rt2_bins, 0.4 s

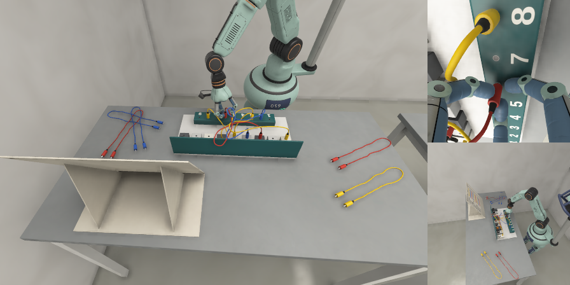R 230 -341 55, 19 17 -97, -73 68 -3, 15, tips 0 -14 132, 15 9 142, -11 10 131. Base. Camera 964 -463 688, -67 6 -74, 11 99 -2

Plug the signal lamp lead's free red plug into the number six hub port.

0 127 128 127 128 128 128 255 128 128 128 128 128 128 128 128 128 128 128 128
